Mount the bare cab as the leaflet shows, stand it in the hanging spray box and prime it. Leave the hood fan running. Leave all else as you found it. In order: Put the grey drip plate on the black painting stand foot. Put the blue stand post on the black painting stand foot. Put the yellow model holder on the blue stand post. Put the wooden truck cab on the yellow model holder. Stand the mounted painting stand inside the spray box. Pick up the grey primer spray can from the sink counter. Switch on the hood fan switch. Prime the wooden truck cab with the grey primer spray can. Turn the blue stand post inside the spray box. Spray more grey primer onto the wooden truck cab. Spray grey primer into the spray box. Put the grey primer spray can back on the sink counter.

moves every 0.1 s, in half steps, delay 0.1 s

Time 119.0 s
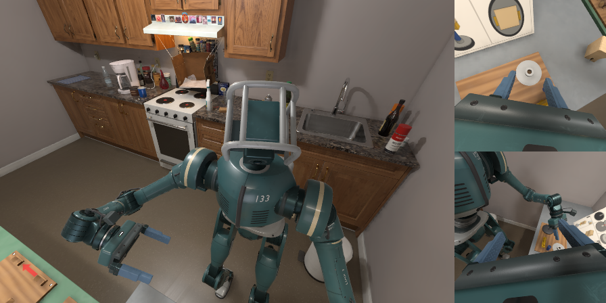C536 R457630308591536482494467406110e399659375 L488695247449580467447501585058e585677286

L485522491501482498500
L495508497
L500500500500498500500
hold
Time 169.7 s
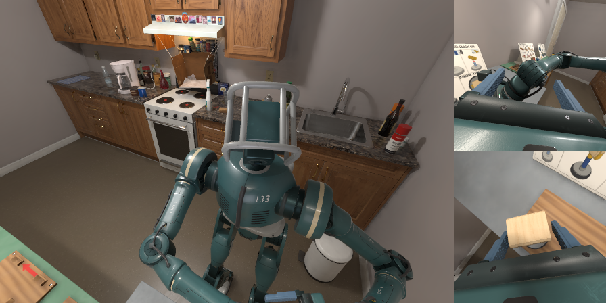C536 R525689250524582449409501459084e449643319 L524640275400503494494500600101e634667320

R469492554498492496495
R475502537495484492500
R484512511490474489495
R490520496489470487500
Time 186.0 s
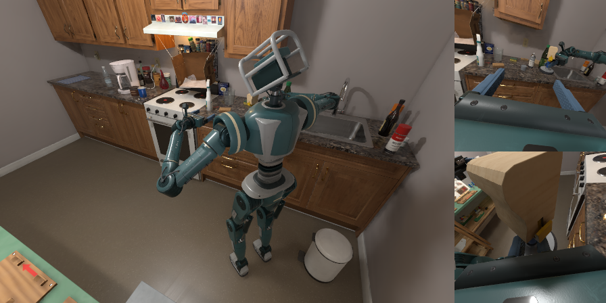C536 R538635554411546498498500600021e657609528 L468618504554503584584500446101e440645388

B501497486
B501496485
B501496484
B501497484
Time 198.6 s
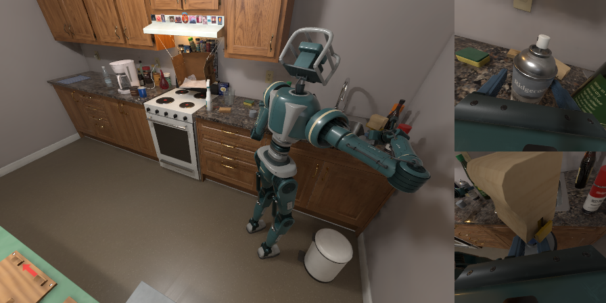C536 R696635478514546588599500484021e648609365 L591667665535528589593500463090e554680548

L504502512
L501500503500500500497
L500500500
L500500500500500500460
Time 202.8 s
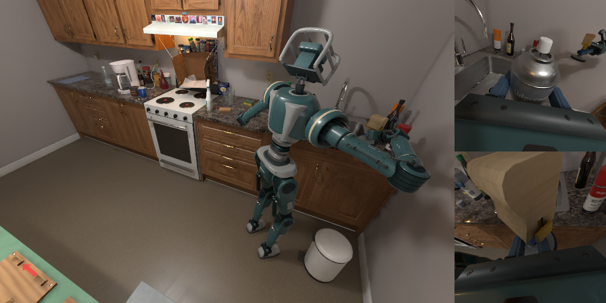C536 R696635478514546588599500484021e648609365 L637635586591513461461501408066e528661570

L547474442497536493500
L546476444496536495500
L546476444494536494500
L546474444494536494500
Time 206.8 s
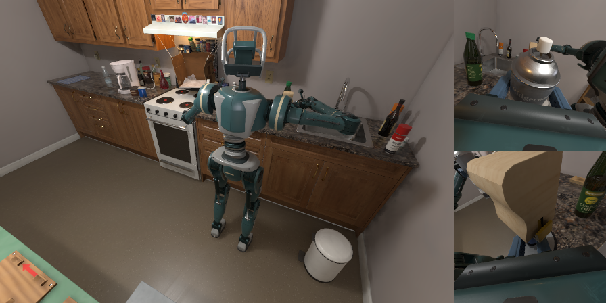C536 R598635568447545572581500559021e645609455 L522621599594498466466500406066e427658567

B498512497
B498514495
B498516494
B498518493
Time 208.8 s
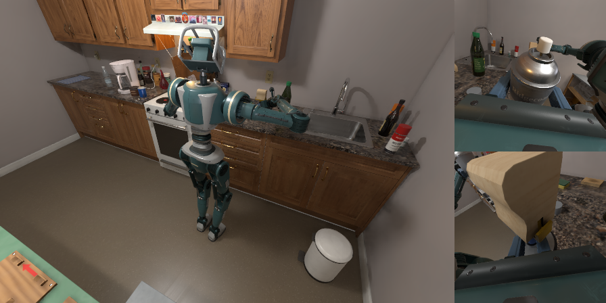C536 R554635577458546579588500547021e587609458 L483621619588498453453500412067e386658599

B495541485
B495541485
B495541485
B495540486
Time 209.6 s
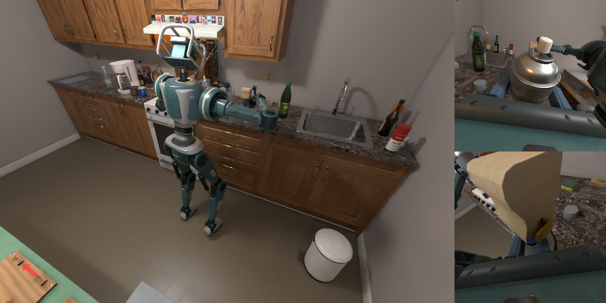C536 R529635585466546582592500539021e550609464 L461621633584498445445500416067e363658623

B495538486
B495538487
B495537487
B496535487
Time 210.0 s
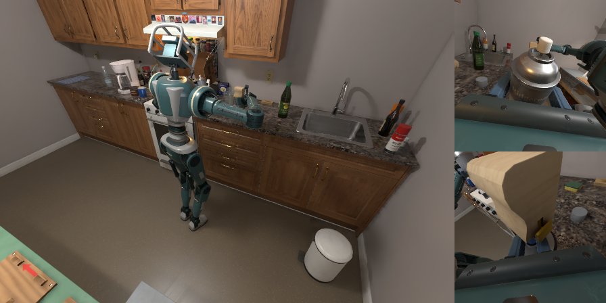C536 R517635590469545583594500535021e534609468 L452621640581498442442500419067e353658634

B496533487
B496532488
B496530489
B496529490
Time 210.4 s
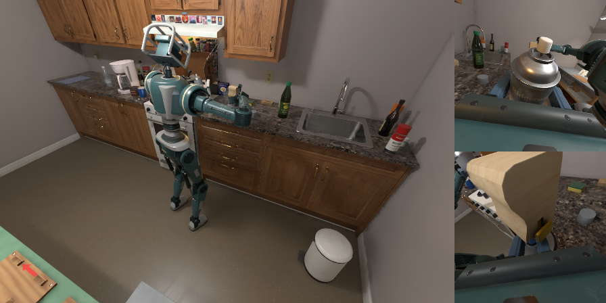C536 R507635594472546585595500531021e519609472 L444621647579498439439500421067e345658645

B497528491
B497525491
B497523491
B497521492
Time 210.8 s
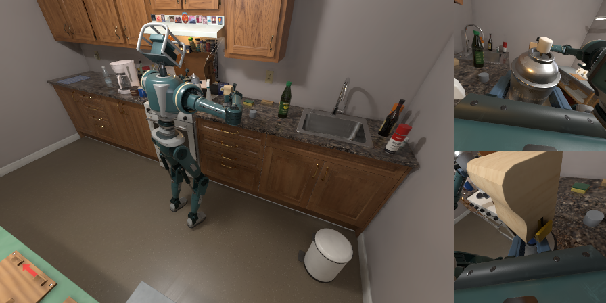C536 R499635598474546585596500529021e507609476 L437621653577498437437500423067e338658654

B497519493
B498517494
B498515495
B499512496
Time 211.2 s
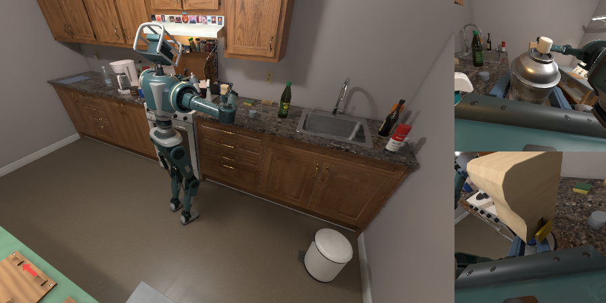C536 R494635601476546586596500527021e499609478 L433621657576498435435500424067e333658660

B499509496
B499507497
B499505498
hold
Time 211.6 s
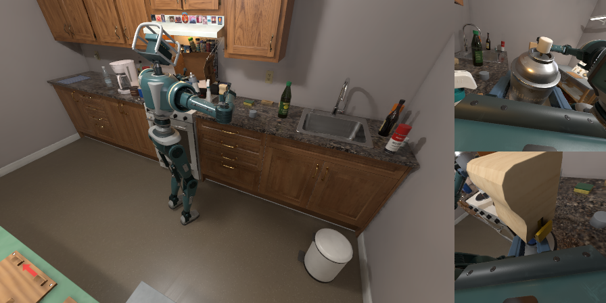C536 R491635602477546586597500526021e494609480 L431621659576498434434500424067e331658663

B500502500
B500504502
B499507504
B499511507
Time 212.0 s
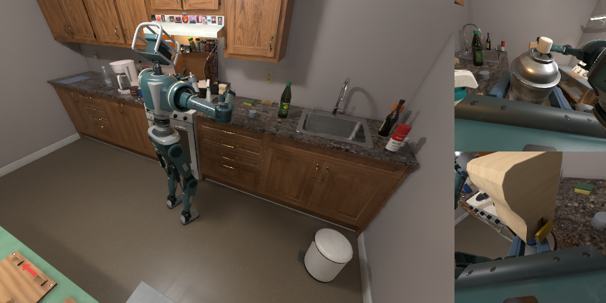C536 R490635603477545586597500526021e494609481 L430621660576498435435500424067e330658664

B499514509
B499518510
B499521512
B499524514
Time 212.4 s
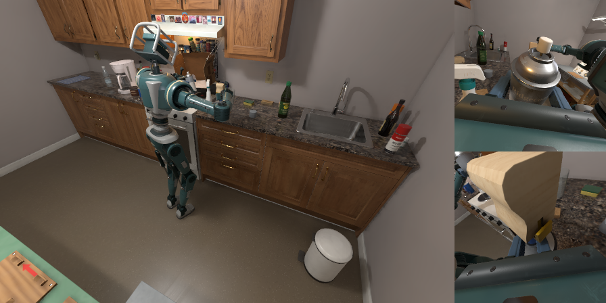C536 R484635610474545585596500529021e491609487 L423621665577498437437500423067e324658667

B498526516
B498529517
B497531519
B497533520
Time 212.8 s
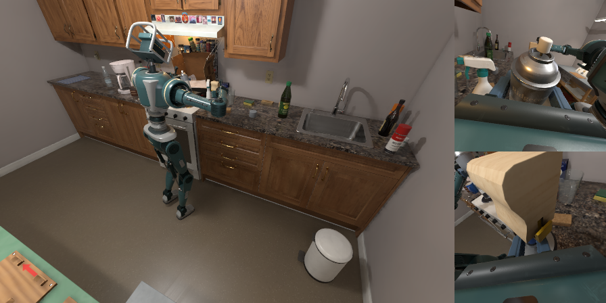C536 R473635623470545584594500533021e486609500 L409621675580498441441500420067e311658671

B497535521
B498537521
B498538522
B497539523
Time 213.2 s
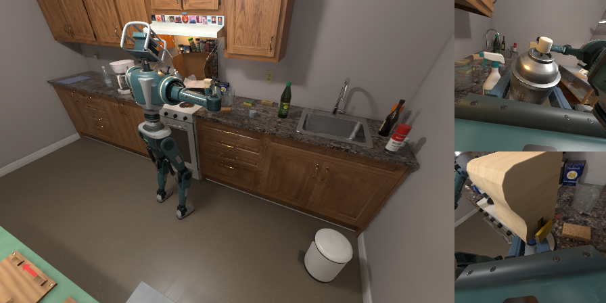C536 R458635639465545582592500539021e479609516 L390621687584498446446500416067e293658676

B496539524
B497539524
B497540524
B497540523
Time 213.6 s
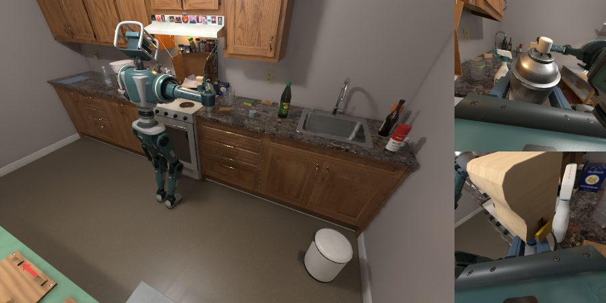C536 R439635655459546579589500546021e469609534 L369621698588498452452500412067e273658681

B497539523
B497538523
B497536522
B497534520
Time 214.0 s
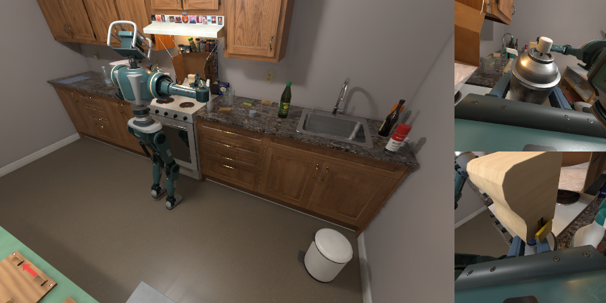C536 R420635670454546576586500552021e459609551 L347621708591498458458500409067e252658684

B498533519
B498531519
B498529517
B498526515
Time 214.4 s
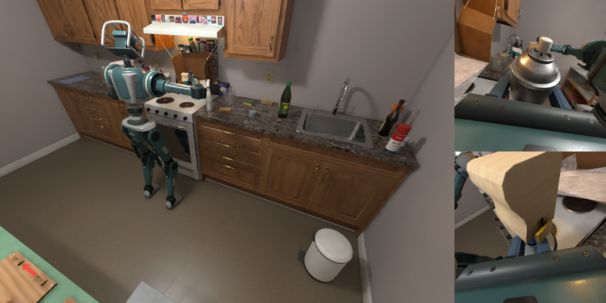C536 R402635682449546573582500557021e446609568 L326621715593498464464500407067e231658686

B499523514
B499520512
B499517510
B499514508
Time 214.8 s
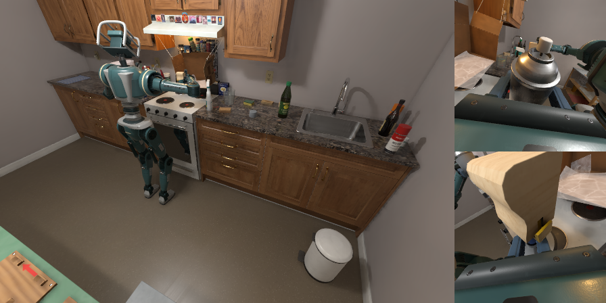C536 R392635688447546572580500560021e441609575 L316621719594498467467500406067e222658686

B499510506
B499506504
hold
hold
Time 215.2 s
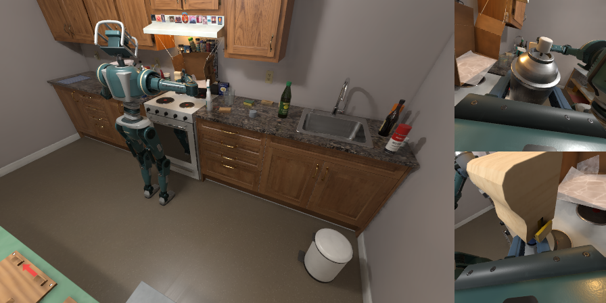C536 R387635691446546571579500561021e437609579 L310621720595498468468500405067e216658686

hold
hold
hold
B502501500
B509505501
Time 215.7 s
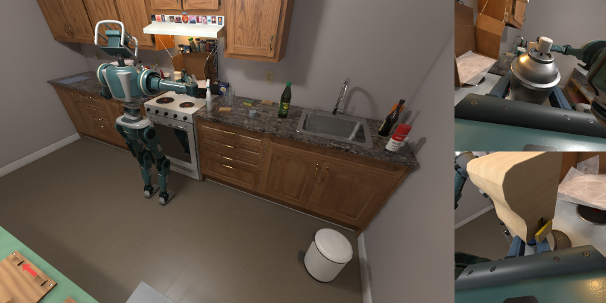C536 R388635691446546571579500561021e437609579 L310621720595498468468500405067e216658686

B516510501
B516510501
hold
hold
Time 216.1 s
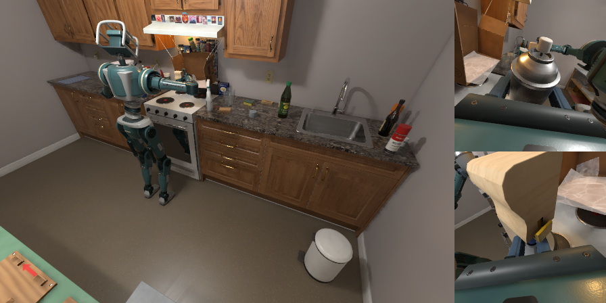C536 R387635697446546571579500561021e437609585 L309621727595498469469500405067e215658692

hold
hold
hold
hold
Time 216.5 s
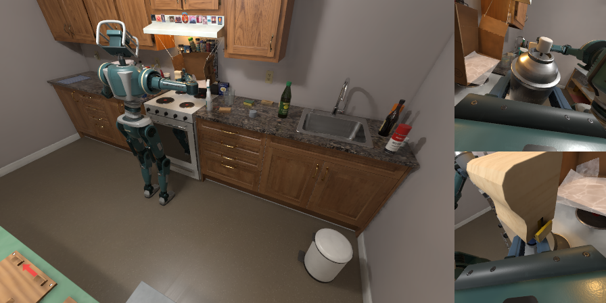C536 R387635697446545571579500561021e437609585 L310621726595498469469500405067e215658692

hold
hold
hold
R504502521501504498500
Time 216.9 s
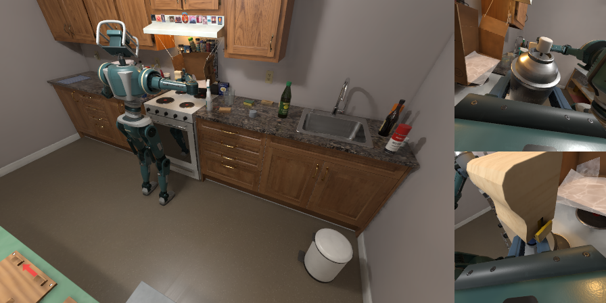C536 R387635697446545571579500561021e437609585 L310621726595498469469500405067e215658692

R508504545502510497500
R512506573505514496500
R514508593506518494500
R517510602507522493500
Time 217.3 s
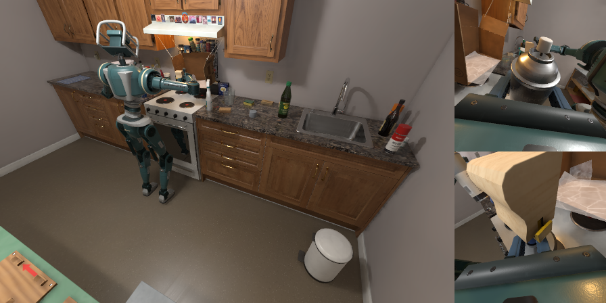C536 R388636706451545574583497556021e438612593 L310621726595498469469500405067e215658692

R517510602507522493500
R518508600507522493500
R520508601504522493500e489518587
R523508596504520493500e484516584
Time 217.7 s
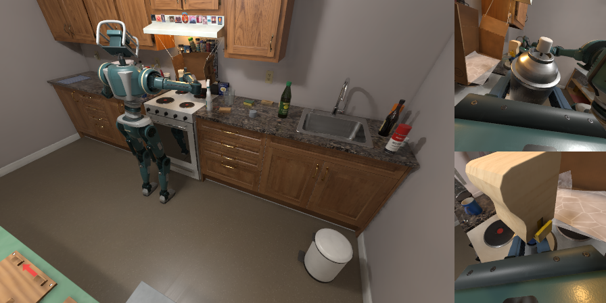C536 R392639728465545582590491543021e438617612 L310621726595498469469500405067e215658692

R525506593506518494500e481516577
R528506588
R531502587
R534502582
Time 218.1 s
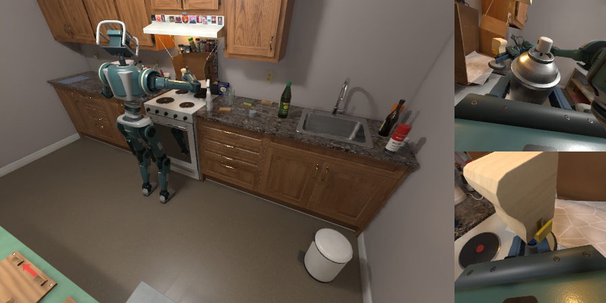C536 R396641748476543587594487532021e434620628 L309621726595498469469500405067e215658692

R535502580
R536502578
R536500578
R536502571
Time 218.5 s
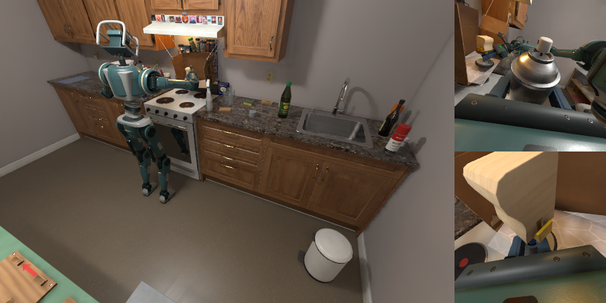C536 R404642765476543587594487532021e428621642 L310621726595498469469500405067e215658692

R531506561
R520512536
R511518516
R507522504
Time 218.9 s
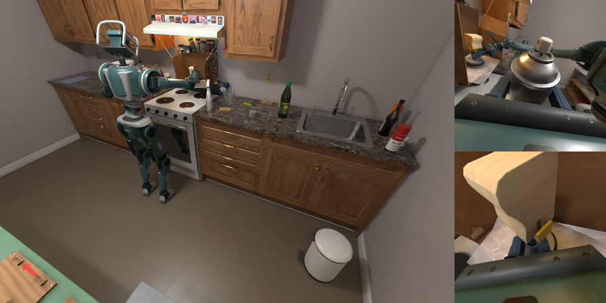C536 R409643778476543587594487532021e420622654 L309621726595498469469500405067e215658692

R504522500
R503518499
R500512500
hold
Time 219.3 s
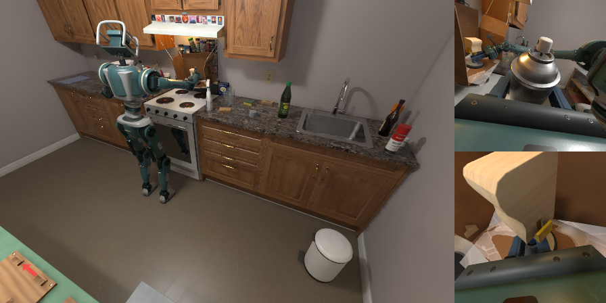C536 R411648778477543587594486532021e418625655 L309621726595498469469500405067e215658692

hold
hold
R500502500498500499523
hold
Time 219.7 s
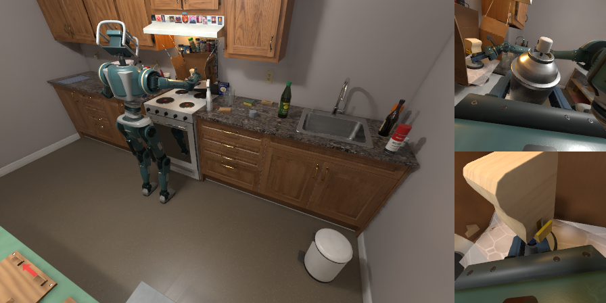C536 R410649778477543587594486532021e418625655 L309621726595498469469500405067e215658692

hold
hold
hold
hold
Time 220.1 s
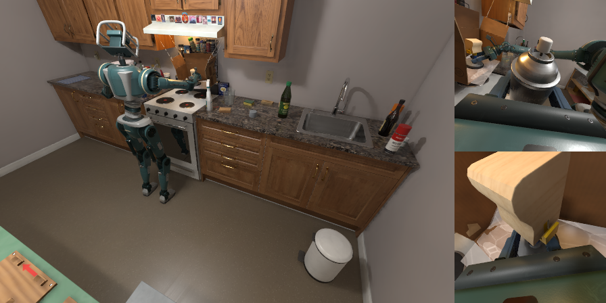C536 R410649779477543587594486532044e418625655 L309621726595498469469500405067e215658692

hold
hold
hold
R506500483
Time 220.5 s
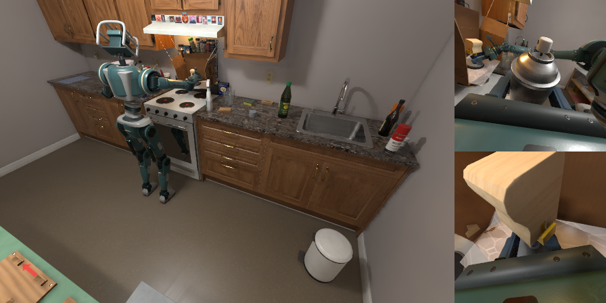C536 R410649779477543587594486532044e418625655 L309621726595498469469500405067e215658692

R511498462
R519496441
R520492428
R513482426502500501500
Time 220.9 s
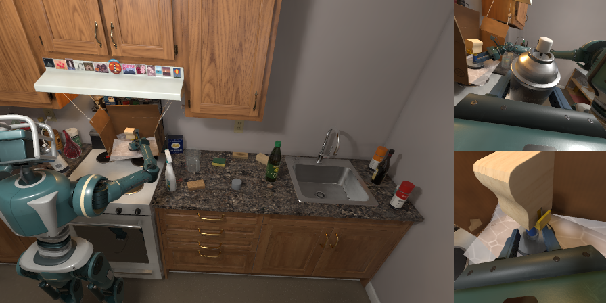C534 R352740611444543570573486567044e412717503 L276712528599498510510500400067e204749458

R527464437501502502500
R506442438502504503500
R487422436503504505500
R477416435503504505500
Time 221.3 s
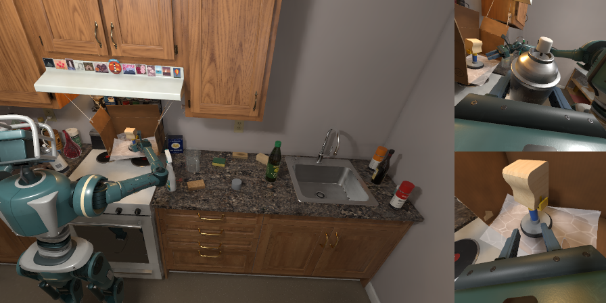C534 R358731596445541572575486565044e429711491 L276712528599498510510500400067e204749458

R477412438503504505500
R477412438503504505500e522468480
R477414438502506503500e519470482
R477412438503506505500e512470489
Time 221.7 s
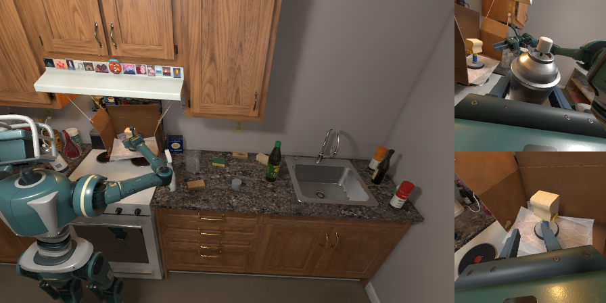C534 R353715584445538575577487563044e433706487 L276712528599498510510500400067e204749458

R475412439503504505500
R475414442503504505500
R471410444503506505500
R469410451505508507500
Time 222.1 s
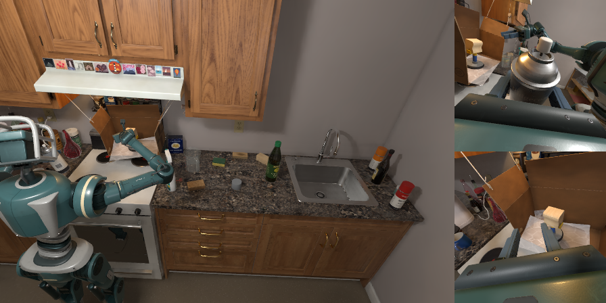C534 R348696571447534578580488559044e435700485 L276712528599498510510500400067e204750458

R463406457506508508500
R462404466507510510500
R458404471508512512500e466456535
R456404472510512510500e457446537
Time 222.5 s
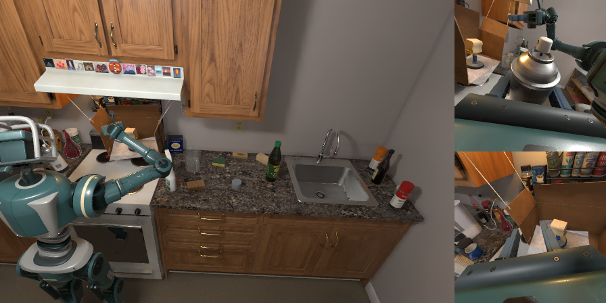C534 R341677562451528582584491553044e431694490 L276712528599498510510500400067e204750458

R455400473510512510500
R457402476508512509500
R456400479507512510491
R460400484507512510500
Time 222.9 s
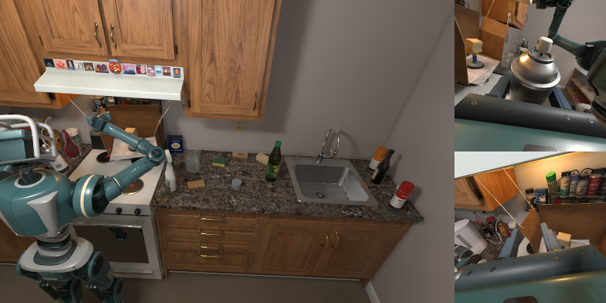C534 R332656556457520588589494545044e421682498 L276712528599498510510500400067e204749458

R462400487507510507480
R465396492506508505500e443432505
R466396497505506507482e443432498
R467396501505506507500
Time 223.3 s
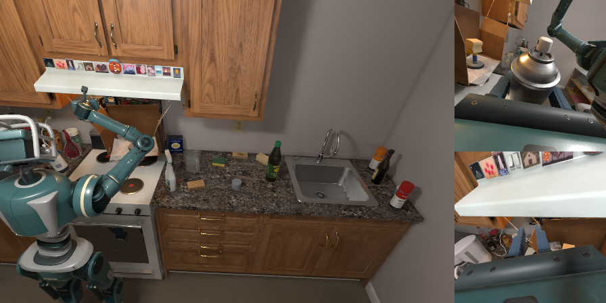C534 R323634553462514592592497538020e408668502 L276712528599498510510500400067e204749458

R470400506506506505489
R478412518505504504500
R485426532504502502500
R494440548
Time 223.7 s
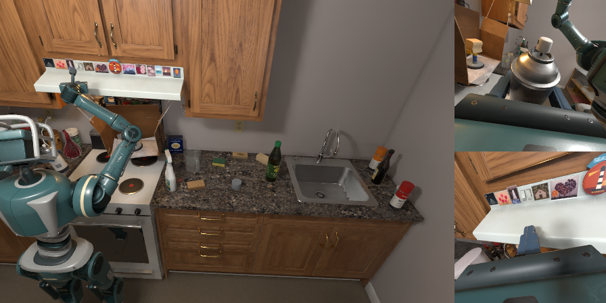C534 R317614555466510593594500535000e395656501 L276712527599498510510500400067e204749458

R498452557
R501464550501500502500
R501474536
R500486517
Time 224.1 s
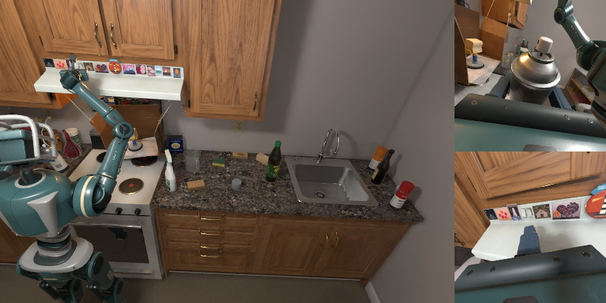C534 R316602567466509594594500534000e385651500 L276712528599498510510500400067e204749458

hold
hold
hold
hold
R499500503
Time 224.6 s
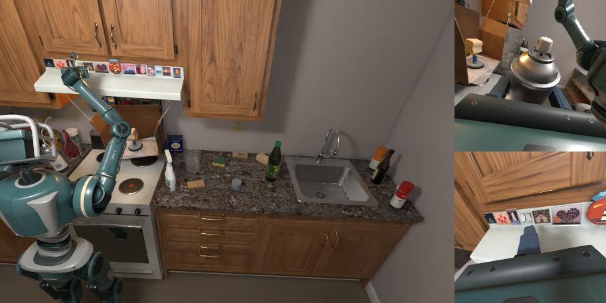C534 R316601568466509594594500534000e384651500 L276712528599498510510500400067e204749458

R493500515
R486502529
R475504549
R468506563
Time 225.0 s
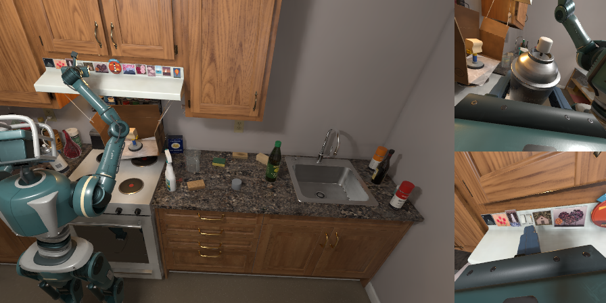C534 R314601572466508594594500534000e382651500 L276712527599498510510500400067e204749458

R469506560
R474506550
R483506536
R488508525
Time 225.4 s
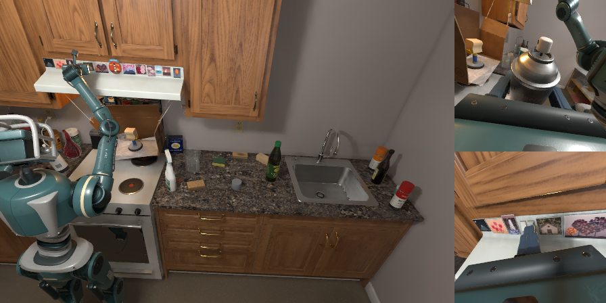C534 R307603585466509594594500534000e371651501 L276712528599498510510500400067e204749458

R490510521
R491510518
R493508515
R492508513499500498500
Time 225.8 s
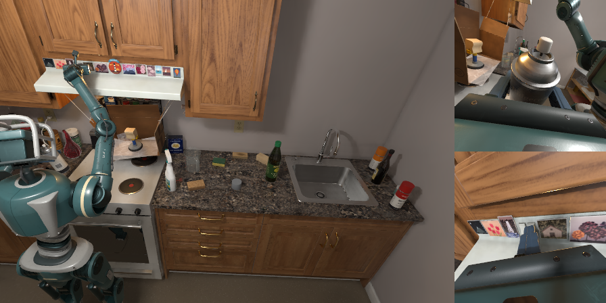C534 R306604588466508594594500534000e366651501 L276712527599498510510500400067e204749458

hold
R492510510
hold
hold
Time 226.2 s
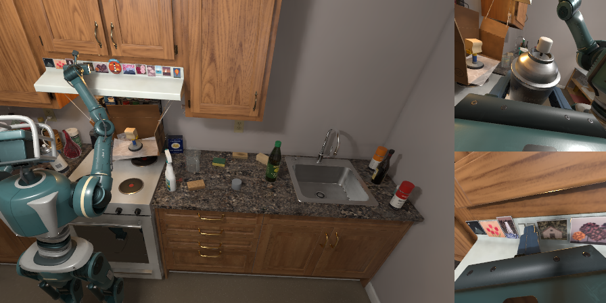C534 R306604589467508594594500534000e365651501 L276712527599498510510500400067e204749458

R499506491
R505502472
R518494451500500500500
R529486429
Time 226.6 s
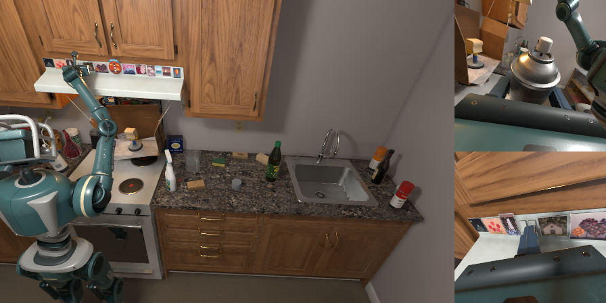C534 R306605586466509594594500534000e368652501 L276712528599498510510500401067e204749458

R533484421
R529486426
R522488441
R515490455
